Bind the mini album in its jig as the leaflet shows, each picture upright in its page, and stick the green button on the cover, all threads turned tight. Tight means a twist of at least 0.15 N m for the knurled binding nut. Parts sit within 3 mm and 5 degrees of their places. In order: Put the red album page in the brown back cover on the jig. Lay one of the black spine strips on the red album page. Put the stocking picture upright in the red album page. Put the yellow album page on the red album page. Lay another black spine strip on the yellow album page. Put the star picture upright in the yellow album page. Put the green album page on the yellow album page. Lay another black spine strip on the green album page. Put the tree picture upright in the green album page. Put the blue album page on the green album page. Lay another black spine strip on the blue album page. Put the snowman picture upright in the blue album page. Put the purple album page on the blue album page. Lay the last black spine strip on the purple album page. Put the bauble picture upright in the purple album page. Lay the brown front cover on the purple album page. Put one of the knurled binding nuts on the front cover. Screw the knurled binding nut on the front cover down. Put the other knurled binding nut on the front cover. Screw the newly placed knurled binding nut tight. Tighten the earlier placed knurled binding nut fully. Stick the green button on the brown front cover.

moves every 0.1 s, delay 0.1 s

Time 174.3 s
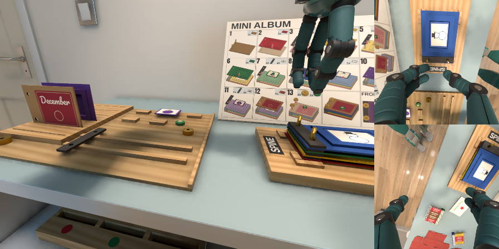C522 R582498273500600500481500598113t500434645i512564647m488565647e623449210 L545509318500600501473501404024t500520645i512479646m488479646e471462324 E530521

L450498516t500498500i500501500m500501500e451500509
L450498516t500495498i500504499m500504499e451499506
L451497515t500499500i500501500m500501500e451497502
L451499515t500501500
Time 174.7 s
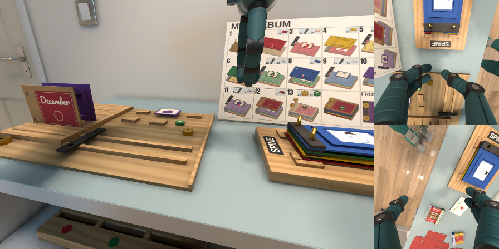C522 R582498272500600500481500598113t500434645i512564647m488565647e623450210 L520508326500600500473501404016t500516645i512484646m488483646e444461329 E530521

L451496516
L450498516
L450498515
L451498515
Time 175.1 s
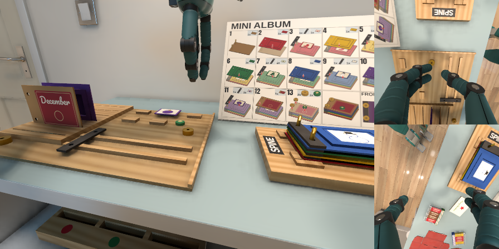C522 R582498273500600500481500598113t500434645i512564647m488565647e623449210 L501507332500600500473500404018t500518645i512483647m488483647e428460327 E530521

L451498516
L450498515
L450498515501499500500e459487476
L451498515e464484475
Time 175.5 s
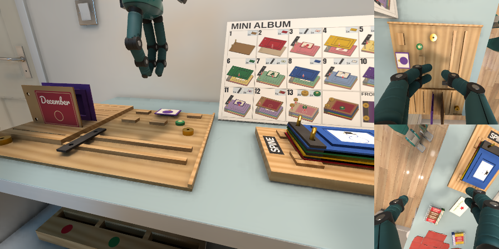C522 R582498273500600500481500598113t500434645i512564647m488565647e623449210 L479506338500600500473500404018t500518645i512483647m488483647e408457319 E530521

L451497516500500501500
L451498516
L452497515
L458498513
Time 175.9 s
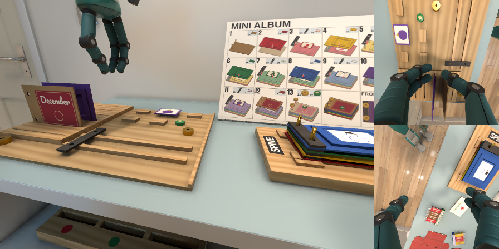C522 R582498273500600500481500598113t500434645i512564647m488565647e623449210 L455504346500600500474500403018t500518645i512483647m488483647e390450305 E530521

L466499510
L477499507
L486499505
L493500502
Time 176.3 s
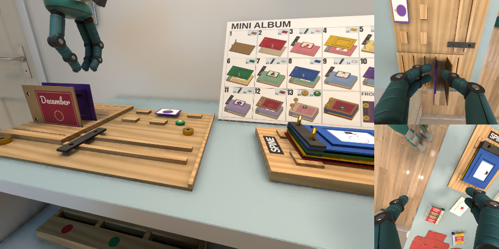C522 R582498273500600500481500598113t500434645i512564647m488565647e623449210 L442504349500600500474500403018t500518645i512483647m488483647e387447300 E530521

hold
hold
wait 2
L499503501
L497506501
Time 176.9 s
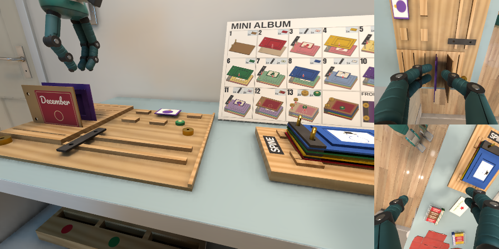C522 R582498273500600500481500598113t500434645i512564647m488565647e623449210 L440504350500600500474500403018t500518645i512483647m488483647e386447299 E530521

L494512501
L492517502
L493520502
L496519501501500499500
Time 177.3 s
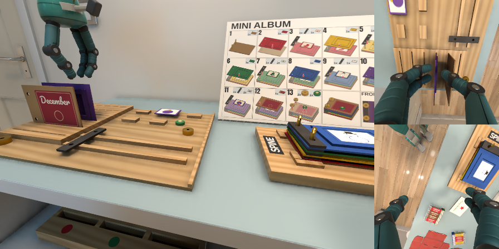C522 R582498273500600500481500598113t500434645i512564647m488565647e623449210 L438509350500600500474500403018t500518645i512483647m488483647e385447298 E530521

L498515500
L499509500
L500505501
hold
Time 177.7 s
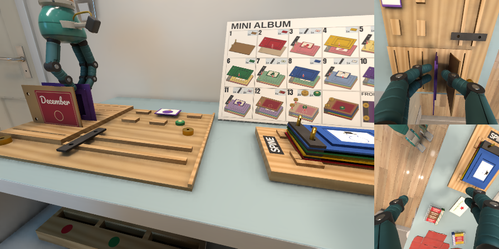C522 R582498272500600500481500598113t500434645i512564647m488565647e623449210 L437515350501600500474501403018t500518645i512483647m488483647e385447298 E530521

hold
hold
Lt500496501i500505500m500505500
hold
Lt500496500i500506500m500505500
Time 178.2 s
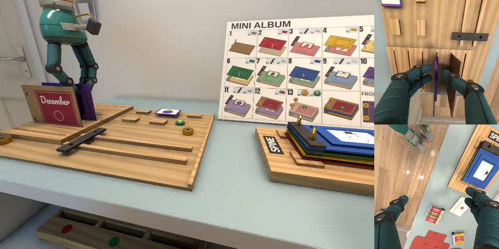C522 R582498273500600500481500598113t500434645i512564647m488565647e623449210 L437516351501600501474501403014t500516646i512485647m488485647e385447298 E530521

Lt500494500i500506500m500505500
Lt500494500i500506500m500505500
Lt500495500i500506500m500505500
Lt500500499i500501500m500505500
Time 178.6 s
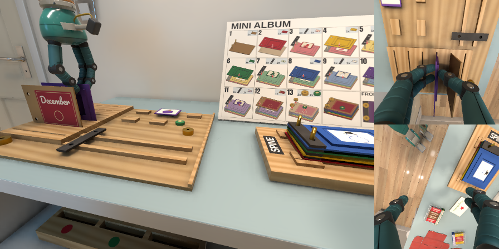C522 R582498272500600500481500598113t500434645i512564647m488565647e623449210 L437515351501600501474501403003t500511646i512491648m488490647e385447298 E530521

Lt500494498i500505498m500503499
Lt500486494i500511495m500508496
Lt500478489i500516492m500513493
L500497499t500478488i500518491m500516492
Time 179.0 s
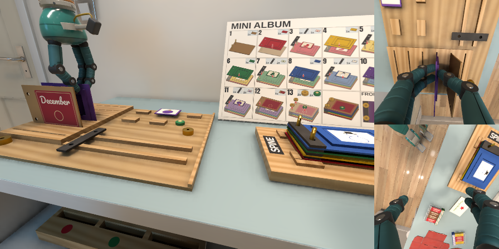C522 R582498273500600500481500598113t500434645i512564647m488565647e623449210 L437515351501600500474501403000t500509646i512492647m488492647e385447298 E530521

L500492499
R499500501501499500500 L500483500m500516492
R497499503502498501500 L500474501t500483491i500518491
R493497506503496502500 L500464500m500516492
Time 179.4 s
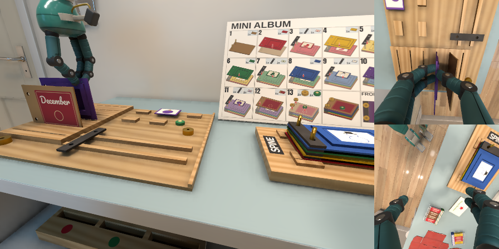C522 R582498273500600501479498598113t500434645i512564647m488565647e623449210 L437508351501600501474501403000t500506644i512493647m488493646e384446297 E530521

R488496509505494504500 L500454499
R485495512506492505500 L504451498499498500500
R483494513507491505500 L513454497496495499500
R483494514507491505500 L524465496493491498500
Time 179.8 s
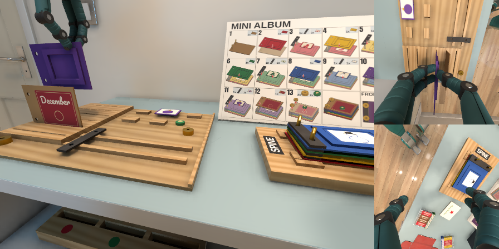C522 R575496278492599510469489594113t500434645i512564647m488565647e623450212 L440488350502600499478499403000t500506644i512493647m488493646e387446300 E530521

R483494514508492505500 L534479494490488497500e523508526
R483494514508492505500 L540490493489486496500e525506525
R482494514508491505500 L541496493489485496500
R482494514508491505500 L541499493489485496500
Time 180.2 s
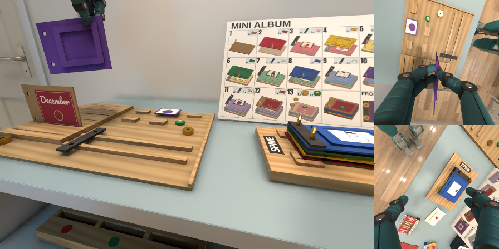C522 R567493285483597519458475587113t500434645i512564647m488565647e622451215 L456482347509598485498485401000t500506644i512493647m488493646e397449311 E530521

R483494514507491505500 L541501493489485496500
R483494514507491506500 L541501493489485495500
R482495514508491506500 L541501493490485495500
R483494514508491505500 L540501493490486496500
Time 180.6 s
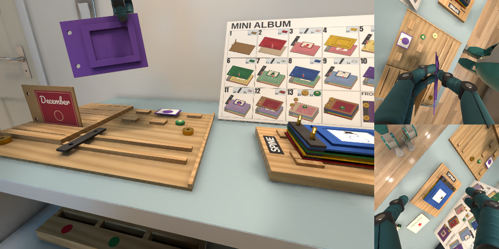C522 R560491290473593526450464579113t500434645i512564647m488565647e621453217 L472482344518595474516471406000t500506644i512493647m488493646e405451316 E530521

R483494514508491505500e497503508 L540501493489486495500
R483494515508492505500 L541501493489485495500
R483494515507492505500 L540501493489485496500
R483495514507491505500 L540501492489485496500e516503507
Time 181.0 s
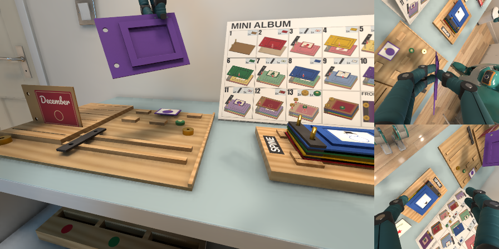C522 R552488297463587532444451567113t500434645i512564647m488565647e620455221 L490482341531588464534455417000t500506644i512493647m488493646e413454321 E530521

R483495514508491506500 L540501492489485495500
R483494514508491506500 L541500492490485495500
R482494514508491505500 L540501493490485495500
R483494514507492505500 L540500493489485495500
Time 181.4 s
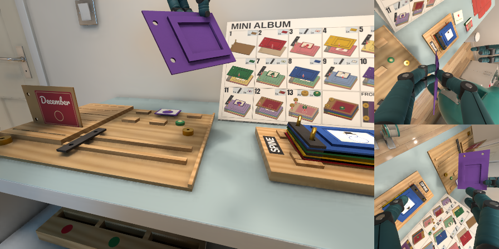C522 R544485303451580536440440553113t500434645i512564647m488565647e619460226 L509483337545580460548441435000t500506644i512493647m488493646e420457324 E530521

R484495513507492505500 L540500493489485495500
R487496511506493504500 L537501493490486496500
R491498508504495503500 L532501493492488496500
R495499504 L524500495494491497500
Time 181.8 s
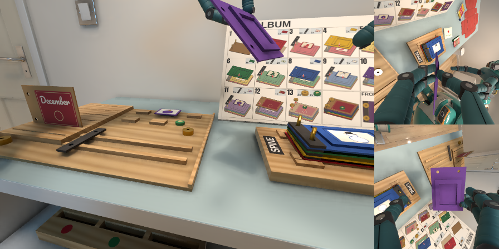C522 R538483309442572537439431539113t500434645i512564647m488565647e616465231 L527483334559570460556428458000t500506644i512493647m488493646e428461327 E530521

L515500497496495498500t500484492i500519490m500517491
R500499500501500500500 L508500498498497499500
R500500500
hold
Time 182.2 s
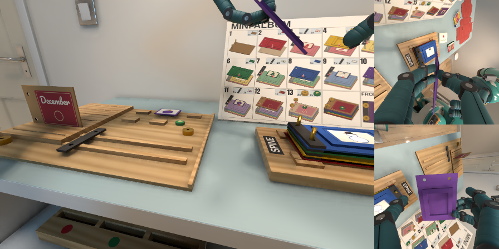C522 R537483309441572537439431538113t500434645i512564647m488565647e616465231 L532483333563567460557426464000t500507644i512493647m488493646e429462327 E530521

hold
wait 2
R498503502
R495507505501500501500
R490512509
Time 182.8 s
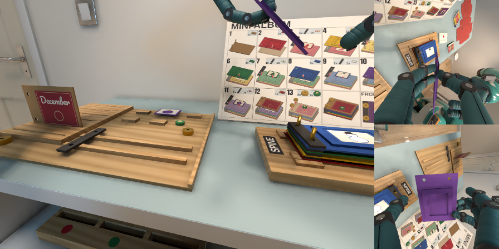C522 R536484310441572537439430538113t500434645i512564647m488565647e616465232 L532483333563567461557426464000t500507644i512493647m488493646e429462327 E530521

R488515511502500501500
R490513508
R493509505
hold
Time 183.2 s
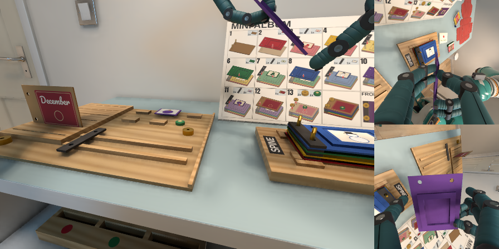C522 R532489313440570539440429537113t500434645i512564647m488565647e614469235 L532483333563567461557426464000t500507644i512493647m488493646e429462327 E530521

R499501501
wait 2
Rt500507500i500496500m500496500
Ri500488500m500488500
hold
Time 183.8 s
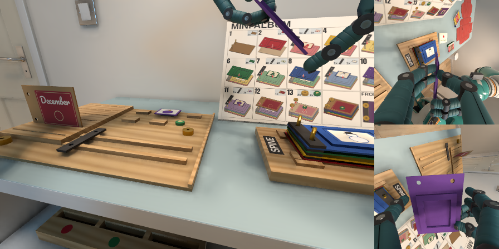C522 R531490314440570539440429537103t500439645i512560647m488560647e613469236 L532483333563567461557426464000t500507644i512493647m488493646e429462327 E530521

Rt500507500i500496500m500496500
Rt500502501
Rt500500501i500498500m500497500
Rt500503502i500493501m500493501
Rt500505501
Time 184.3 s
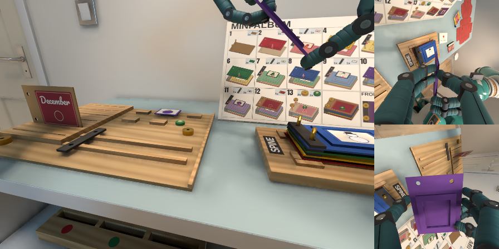C522 R531490314440570539440429537098t500441646i512556647m488556647e613469236 L532483333563567461557426464000t500507645i512493647m488493646e429462327 E530521

Rt500509500i500492500m500492500
hold
hold
Rt500508501
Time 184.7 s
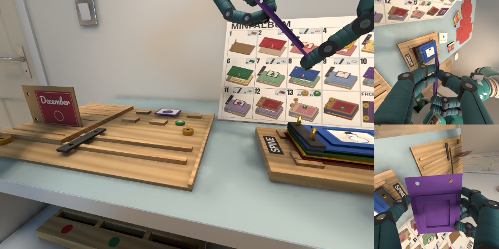C522 R531490314440570539440429536095t500441646i512554646m488554646e613469236 L532483333563567461557426464000t500507645i512493647m488493646e429462327 E530521

hold
Lt500488495i500514493m500514493
Lt500496498i500505498m500505498
Lt500501500i500499500m500499500
Lt500502500i500498500m500498500
Lt500503500i500497500m500497500
Lt500504500i500496500m500496500
Lt500512500i500488500m500488500
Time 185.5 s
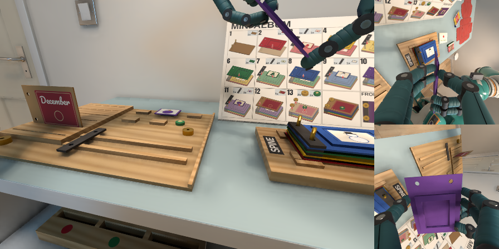C522 R531490314440570539440429537095t500441646i512553646m488554646e613469236 L532483333563567461557426464005t500511645i512490647m488489647e429462327 E530521

Lt500520500i500481500m500481500
Lt500525500i500475500m500475500
Lt500527500i500473500m500473500
Lt500527500i500472499m500472500
